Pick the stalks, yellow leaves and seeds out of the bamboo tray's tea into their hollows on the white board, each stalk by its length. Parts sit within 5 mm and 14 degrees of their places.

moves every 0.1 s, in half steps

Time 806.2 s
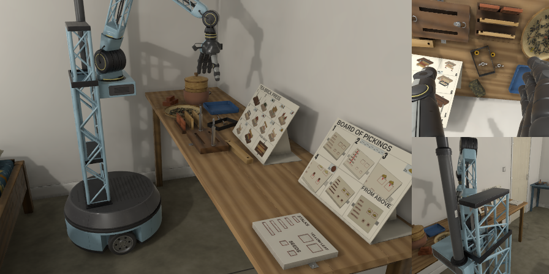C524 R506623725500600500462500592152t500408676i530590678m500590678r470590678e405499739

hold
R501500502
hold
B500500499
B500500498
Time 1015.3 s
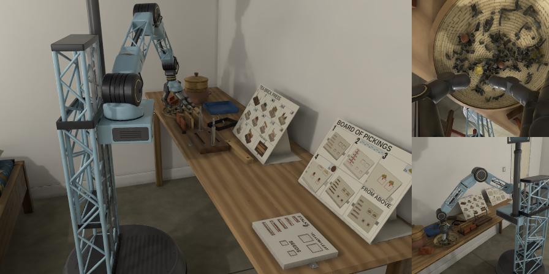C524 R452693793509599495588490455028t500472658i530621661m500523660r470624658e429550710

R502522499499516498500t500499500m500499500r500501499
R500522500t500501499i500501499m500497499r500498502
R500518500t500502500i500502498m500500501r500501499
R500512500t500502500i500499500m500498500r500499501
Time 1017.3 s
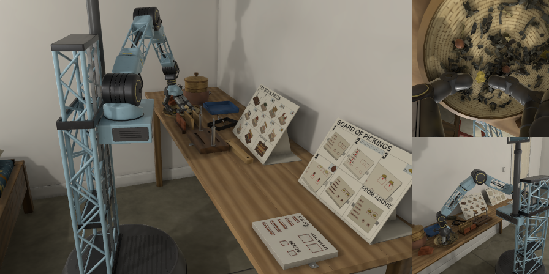C524 R453699793509599494585489448024t500476658i530625657m500523660r470618663e428554712

Rr500507494
Rt500501501m500498500
Rt500504500m500495500
hold
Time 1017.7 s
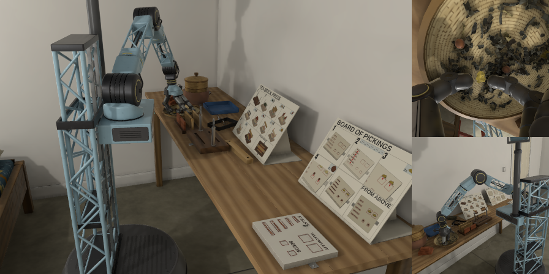C524 R453699793509599494585489448021t500477658i530625657m500521660r470624658e428554712

Rt500504500m500495500
Rm500495500
Rt500503501m500495500
Rt500503501
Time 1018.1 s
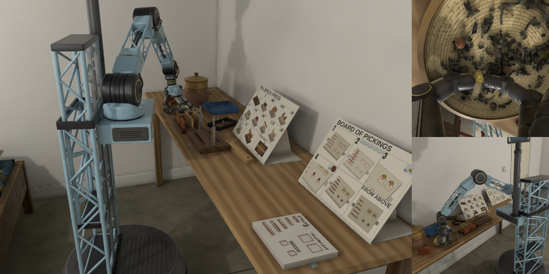C524 R453699793509599494585489448011t500480657i530625657m500515660r470625657e428554713

Rt500503501
Rt500499500
Rt500501499i500498502m500496498r500498502
Ri500494505m500495498r500494505
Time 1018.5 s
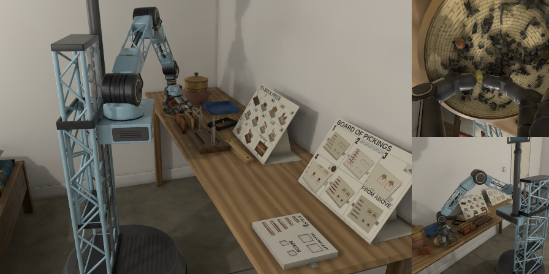C524 R453699793509599494585489448008t500482657i530625657m500513660r470625657e428554713

Rt500502499i500492507r500492507
Ri500492506r500492506
Ri500492506r500493506
Rr500494504
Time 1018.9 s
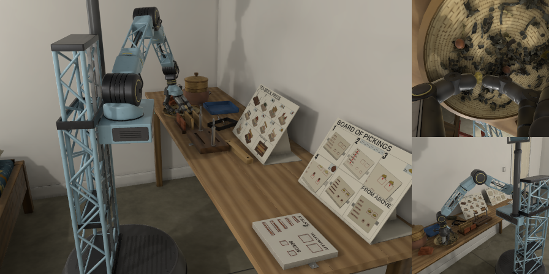C524 R453699793509599494585489448008t500482657i530615665m500513660r470615665e428554713

Ri500493505r500494504
R499502498
R499496498r500495503
R500490500
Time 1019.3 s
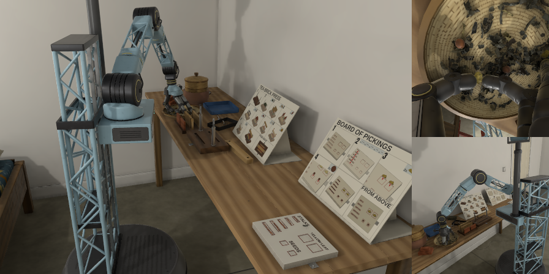C524 R453699793509599494585489448008t500482657i530608670m500513660r470609669e428554712

R500482500i500499501r500496502
R500476500m500495498r500496502
R499470498i500500499
R503466497i500503498r500498501
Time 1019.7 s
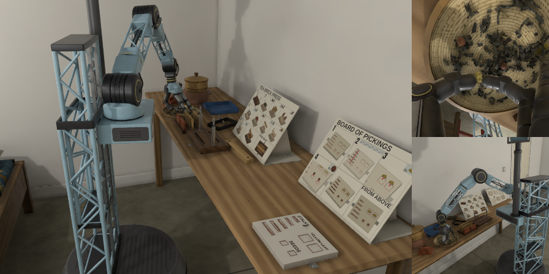C524 R453694793509599494585489448007t500482657i530607671m500512660r470604672e427551711

R512466490i500501499
R520470482i500498501
R525480478i500499501
R524492481i500498501
